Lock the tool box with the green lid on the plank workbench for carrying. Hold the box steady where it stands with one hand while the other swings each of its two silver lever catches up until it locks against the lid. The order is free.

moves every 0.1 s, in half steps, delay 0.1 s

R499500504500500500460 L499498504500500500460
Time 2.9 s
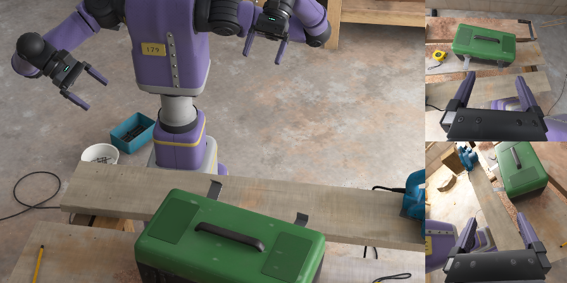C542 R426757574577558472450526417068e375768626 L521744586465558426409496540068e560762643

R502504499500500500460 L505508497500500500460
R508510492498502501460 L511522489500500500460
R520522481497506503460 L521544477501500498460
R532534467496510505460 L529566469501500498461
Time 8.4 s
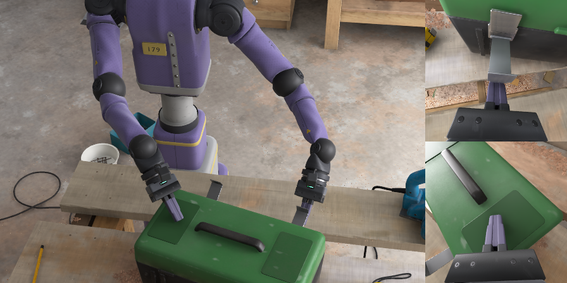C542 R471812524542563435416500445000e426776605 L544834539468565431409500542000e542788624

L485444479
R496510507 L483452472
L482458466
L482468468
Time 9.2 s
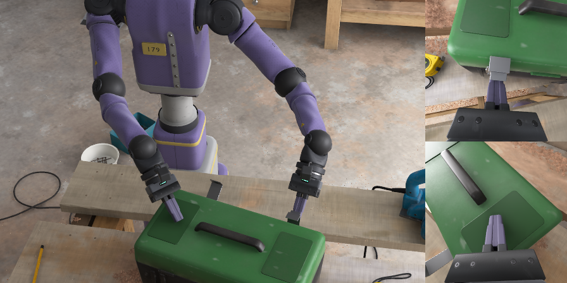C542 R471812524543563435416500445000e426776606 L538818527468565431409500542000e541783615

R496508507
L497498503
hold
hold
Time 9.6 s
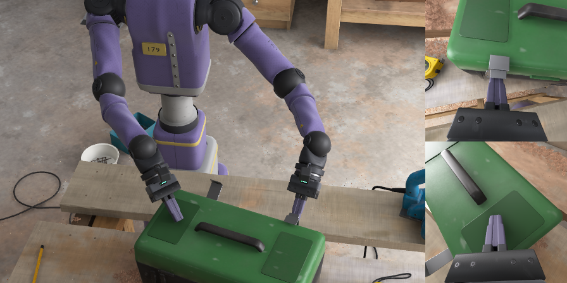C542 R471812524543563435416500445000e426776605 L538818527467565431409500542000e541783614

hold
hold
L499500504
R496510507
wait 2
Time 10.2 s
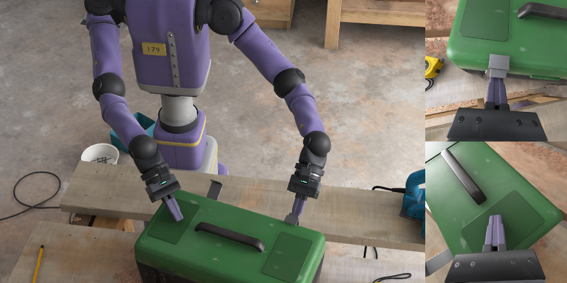C542 R471812524543563435416500445000e426776606 L538818527468565431409500542000e541783615

L498498522
L493498546
L474502565498502499500
L451510578e522516577
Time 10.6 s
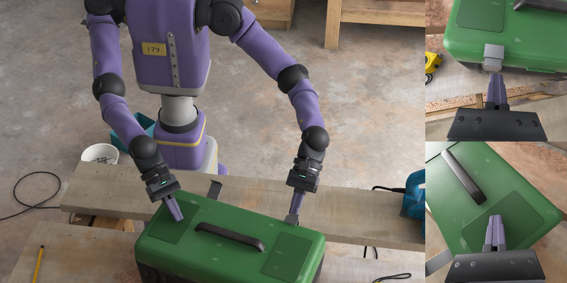C542 R471812524543563435416500445000e426776606 L537818533468564431409500542000e544784620

L436516580e511518574
L427518575e499520564
L424518572
L424518572
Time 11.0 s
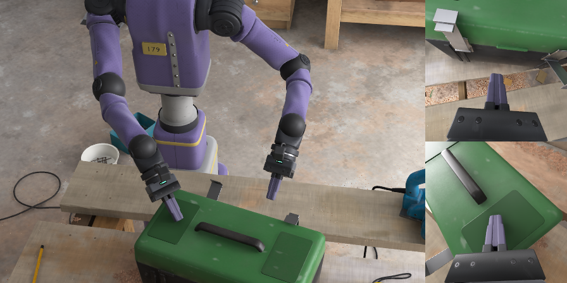C542 R471812524543563435416500445000e426776605 L521822551468564430410501543000e546788640

L424520572
L424520570
L423518562
L425518546
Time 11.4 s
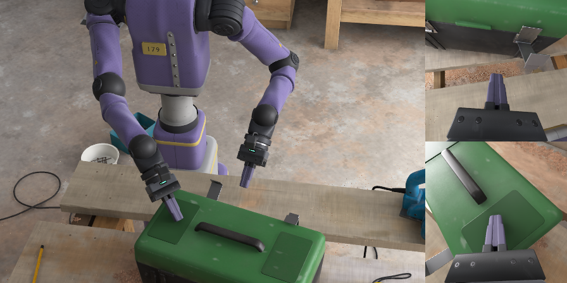C542 R471812524543563435416500445000e426776605 L507826565468564430410501543000e540794650

L435522517
L447526489
L465526478
L479518478
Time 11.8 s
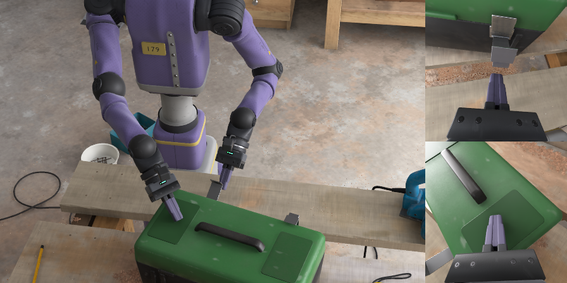C542 R471812524543563435416500445000e426775605 L494832565467564431410500543000e528801651

L490494483
L493468488
L491456487
L489452480
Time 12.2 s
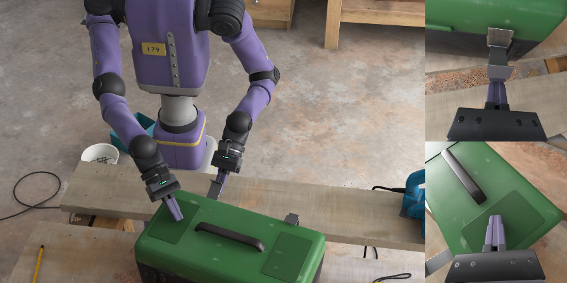C542 R471812524543563435416500445000e426775605 L492829562467564431410500543000e527802648

L485454473
L482460468
L484470469
L485480473
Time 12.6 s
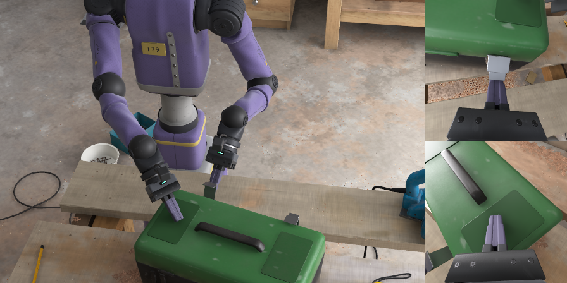C542 R471812524543563435416500445000e426775605 L489820556467564431410500543000e525803640

L489488480
L491492487
L493494494
hold
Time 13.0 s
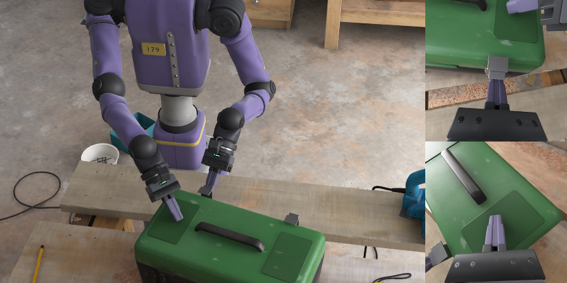C542 R471812524543563435416500445000e426776605 L487818551467564431410500543000e523803634

hold
R493498509505500504500 L509498519
R488484513505500504514 L525498538500498500517
R481462524 L553504542
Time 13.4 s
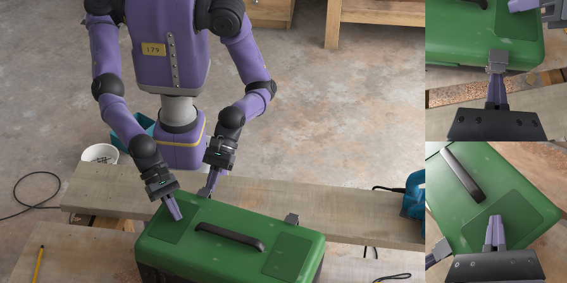C542 R470811525542565436416500445000e426776605 L488818553467564431410500543000e524803635

R470446540498500499538 L581510539498500501538
R459446549 L596516529495500503500
R454452554497500497532 L601520518495500503540
R453456551497500497500 L603522510496500501532
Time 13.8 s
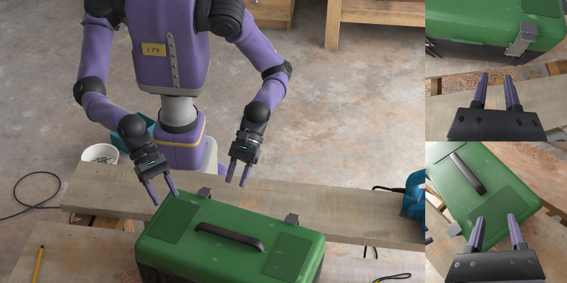C542 R463801533542564436416500446045e413779608 L506820560466562429410499543034e535798647

R454460547499500498516 L601522509496500501527
R465468536498500499500 L581516508
R479480523 L557510505498498499500
R489490511 L530504504498498499500
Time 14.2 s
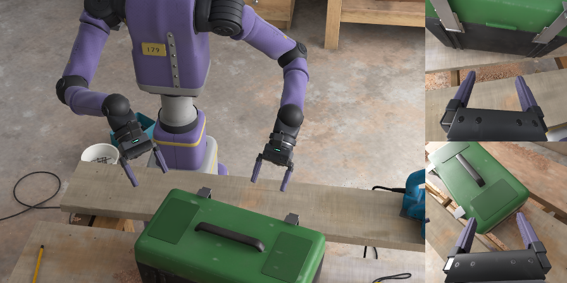C542 R455793542542562434416500446068e400781614 L527825562465560428410499543068e547787652

hold
hold
R499498504
hold
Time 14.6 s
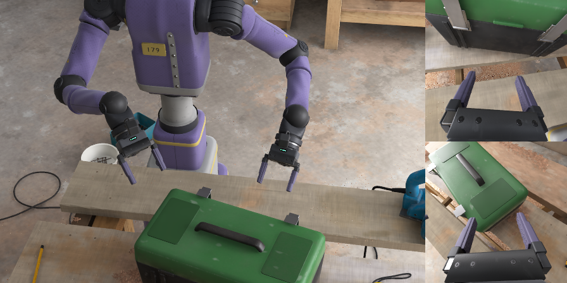C542 R454793542542562434416500446068e399781614 L528825562466559427409500542068e547786652

hold
hold
hold
hold
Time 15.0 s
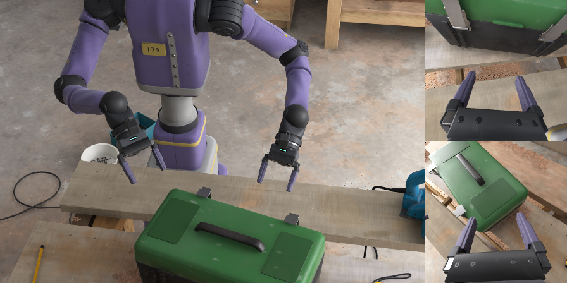C542 R454793542542562434416500446068e399781614 L528825562466560427409500542068e547786652

hold
hold
hold
hold
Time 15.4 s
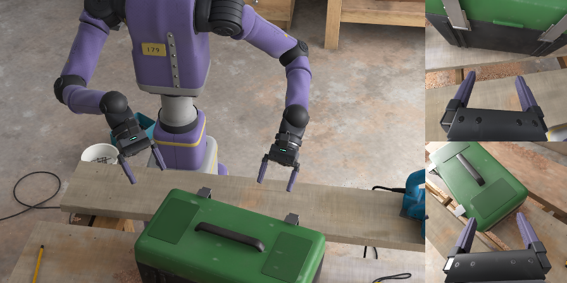C542 R454793542542562434416500446068e399781614 L528825562466560427409500542068e547786652

done
